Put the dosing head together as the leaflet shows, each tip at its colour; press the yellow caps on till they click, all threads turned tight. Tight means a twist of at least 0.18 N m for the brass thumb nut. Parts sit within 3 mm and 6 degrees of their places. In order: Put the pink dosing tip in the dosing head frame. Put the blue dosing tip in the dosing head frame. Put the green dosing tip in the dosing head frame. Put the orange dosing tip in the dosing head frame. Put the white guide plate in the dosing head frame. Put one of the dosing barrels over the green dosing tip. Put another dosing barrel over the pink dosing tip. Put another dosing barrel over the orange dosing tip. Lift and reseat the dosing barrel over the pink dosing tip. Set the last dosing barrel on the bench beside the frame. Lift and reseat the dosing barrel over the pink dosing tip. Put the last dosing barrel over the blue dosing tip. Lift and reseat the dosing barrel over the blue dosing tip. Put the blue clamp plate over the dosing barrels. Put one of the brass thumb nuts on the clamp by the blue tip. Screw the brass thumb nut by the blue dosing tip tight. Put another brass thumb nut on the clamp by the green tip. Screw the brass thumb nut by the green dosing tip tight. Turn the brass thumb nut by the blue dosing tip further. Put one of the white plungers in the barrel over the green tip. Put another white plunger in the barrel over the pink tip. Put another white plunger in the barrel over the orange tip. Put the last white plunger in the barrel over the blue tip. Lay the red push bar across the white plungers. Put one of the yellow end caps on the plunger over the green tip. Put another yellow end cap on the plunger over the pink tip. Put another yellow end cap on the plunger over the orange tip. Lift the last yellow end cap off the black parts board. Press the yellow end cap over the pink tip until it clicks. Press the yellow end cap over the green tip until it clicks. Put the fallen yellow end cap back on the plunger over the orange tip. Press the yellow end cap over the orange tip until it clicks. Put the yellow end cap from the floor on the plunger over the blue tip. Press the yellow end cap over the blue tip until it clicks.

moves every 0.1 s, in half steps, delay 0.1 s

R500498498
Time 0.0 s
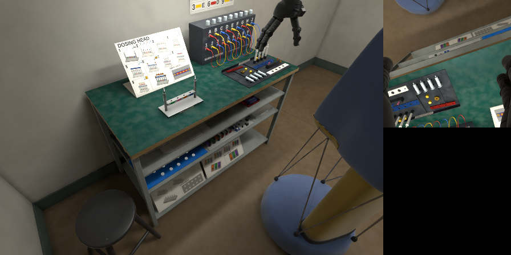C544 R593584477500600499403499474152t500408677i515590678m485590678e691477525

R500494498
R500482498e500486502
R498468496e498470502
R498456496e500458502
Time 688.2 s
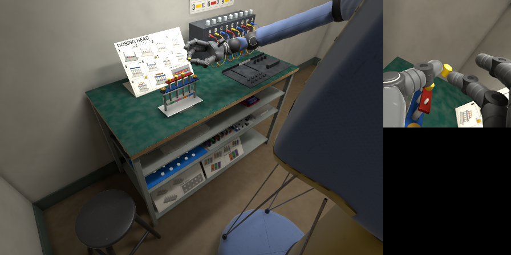C544 R498602482418498443451451572026t500482677i515551678m485511676e674558519

R498520498500502498500
R496530500
R496534500502502498500e490508501
R496534500502502496500
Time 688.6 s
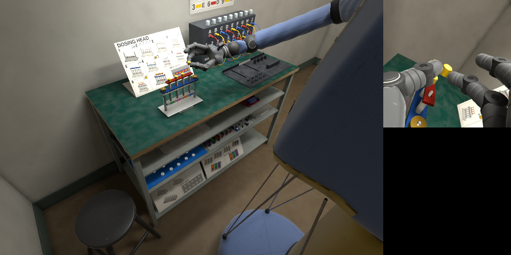C544 R497609482417500444452451573026t500482677i515551678m485511676e672561519

R498528498502502496500
R500520498
R502512498
hold
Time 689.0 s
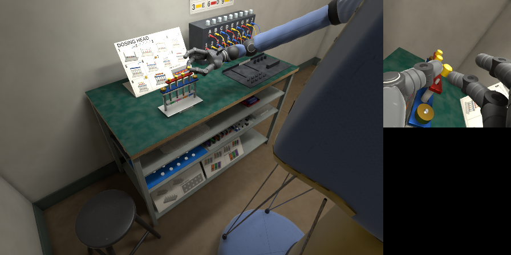C544 R497614483416501445452451573026t500482677i515551678m485511676e672562519

hold
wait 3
R502498498
hold
R500498496500502500500
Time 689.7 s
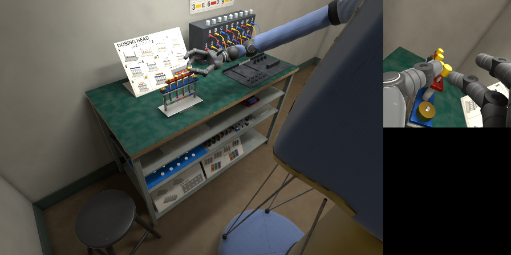C544 R497614483416501445452451573026t500482677i515551678m485511676e672562519

hold
hold
R500496498
R502498498
R502500496
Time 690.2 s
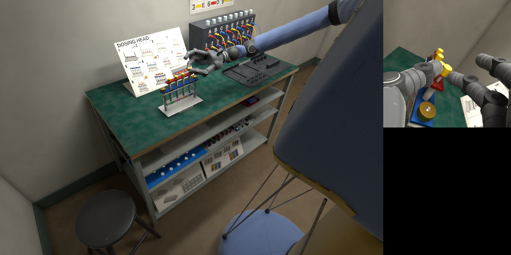C544 R497614483416501446452451573026t500482677i515551678m485511676e672562519

R502502496
R500502498
R500502498
R500502496
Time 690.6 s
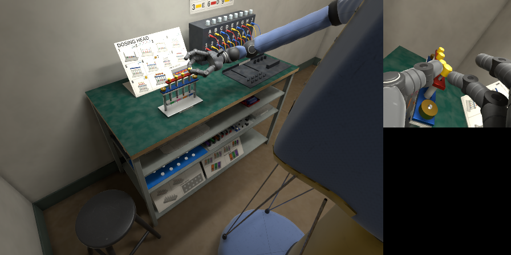C544 R497616483416501446452451573026t500482677i515551678m485511676e672563519

R500502496
R500502498
R500502498
R500502496
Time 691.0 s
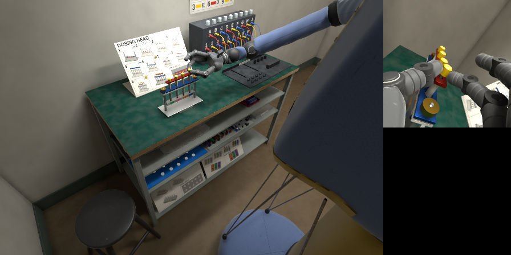C544 R497617483416501446452451573026t500482677i515551678m485511676e672563519

R500502496
R500502498
hold
hold
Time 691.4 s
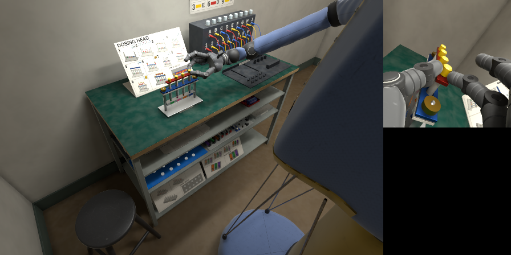C544 R497618483416501446452451573026t500482677i515551678m485511676e672563519

hold
hold
Rt500498499m500502499
hold
Rt500498499
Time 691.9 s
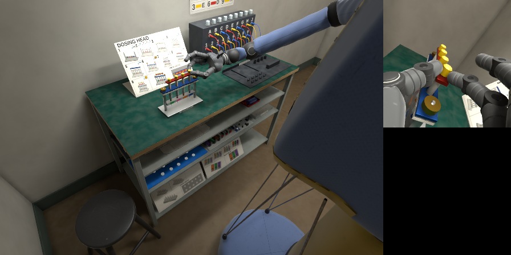C544 R497618483416501446452451573028t500481677i515551678m485512675e672563519

Rt500498499m500502499
Rt500497500
Rt500496500m500504501
Rt500495501m500505502
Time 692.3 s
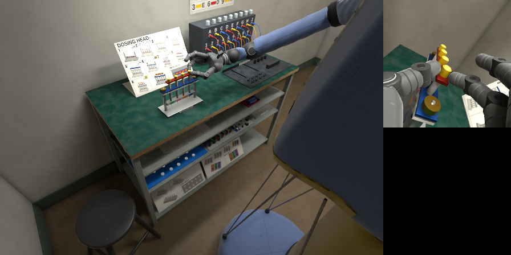C544 R498618483416501446452451573032t500478676i515551678m485514674e672563519

hold
Rm500505501
Rm500505501
Rm500505501
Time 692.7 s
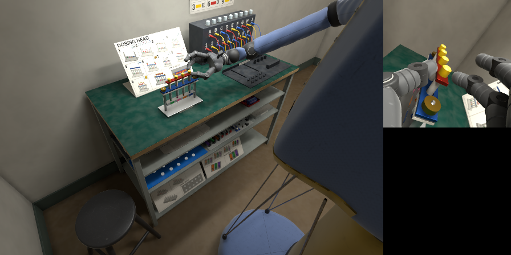C544 R498618483416501446452451573038t500474677i515551678m485520676e672563519

Rm500505501
Rm500504501
R500492496m500503501
R500484498m500502501
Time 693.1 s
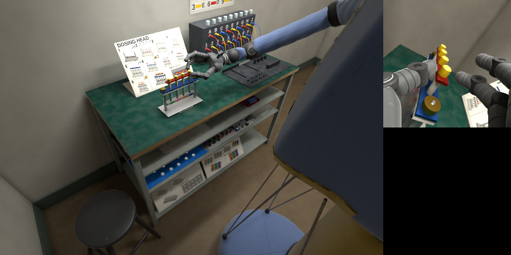C544 R498617483416501446452451573041t500474677i515551678m485525677e672563519

R502476500
R504468500
R504460500
R502456498e508476504
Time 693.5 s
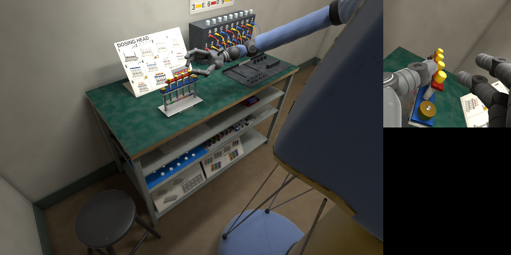C544 R498612483416501446452451573042t500474677i515551678m485526678e674561519

R500458496e506478504
R500464496
R500478496
hold
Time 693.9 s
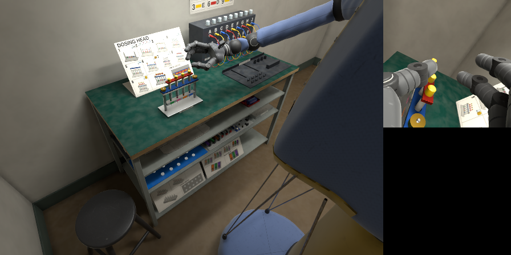C544 R498604483416502446452451573042t500474677i515551678m485526678e675557520

hold
R500498498
R500498498502498500500t500502500i500496500m500496500
R500496498506494502500i500488500
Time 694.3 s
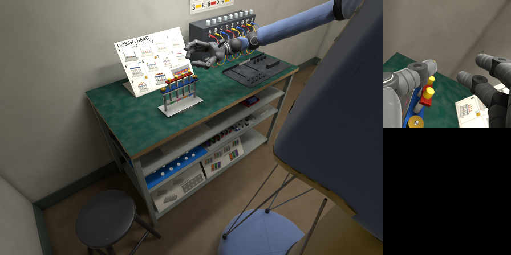C544 R498604483416502445452451573041t500474677i515550678m485526678e675557520

R500496496510490503500i500488500m500497500
R500496496516484505500i500488500
R498494496522478507500i500488500
R496494496526476507500i500488500
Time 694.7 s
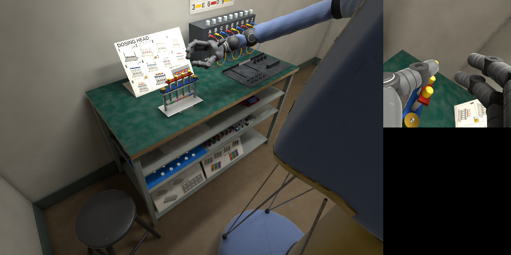C544 R498604483423505437446441561031t500476677i515536678m485523678e671554522

R498494494528474508500i500488500
R500494494528474508500t500503499i500499500m500498500
R498494494526474507500t500511496i500496498m500492497
R498496494526474505500t500501500i500499500m500499500
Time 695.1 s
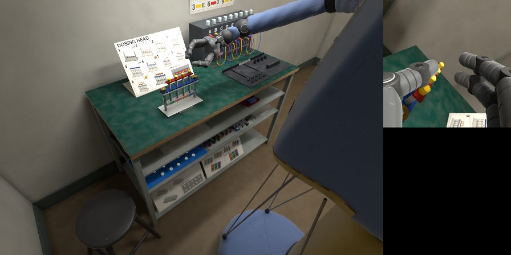C544 R498603482436514425441428536022t500479676i515527678m485520677e662548525

R498496494528474506500t500497501i500495501m500502501e445452519
R496494494528474508500i500497501
R498494494528474508500
R498498494528474506500m500501500
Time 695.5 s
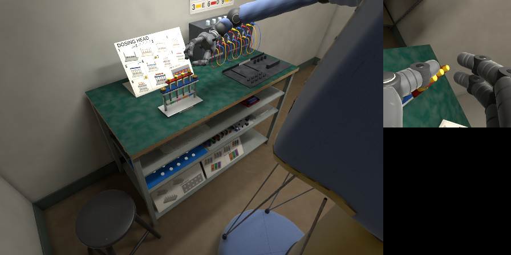C544 R498603481450527418441419509023t500477676i515523678m485522678e651538529

R498496492528474508500t500499500i500499500
R498496492528474508500e437434513
R498496494528474506500
R496496494528474506500
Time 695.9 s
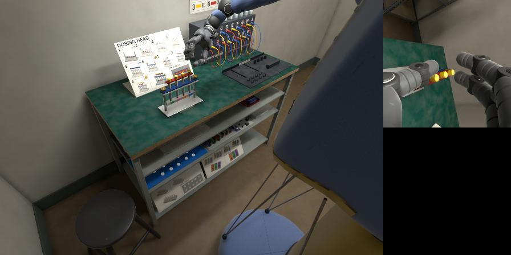C544 R498604480464541417447417482024t500476676i515523678m485522678e639524531

R496498492526474507500
R498498492528474508500
R498498492528474508500
R498498492528474508500
